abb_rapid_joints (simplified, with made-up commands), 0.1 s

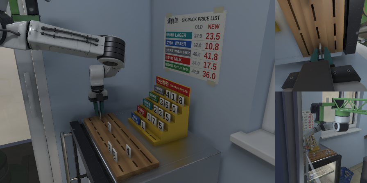R joints 12 79 -114 92 -102 67 -9, 690 262 55, 0 0 -100, -100 -7 0, 21. Torso joints 578. Base. Camera 490 -752 492, 37 88 -30, 92 -40 -1
MoveAbsJ [11.6,79.4,-113.9,91.8,-102.3,66.8,-8.7], v10, fine, tool0;
g_MoveTo 20.6;
Set_torso [578.4];
Set_base [0.0,0.0,0.0];

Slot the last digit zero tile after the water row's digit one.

MoveAbsJ [11.7,79.2,-114.1,91.8,-102.6,66.6,-8.8], v30, fine, tool0;
g_MoveTo 0.0;
Set_base [0.1,0.1,0.0];
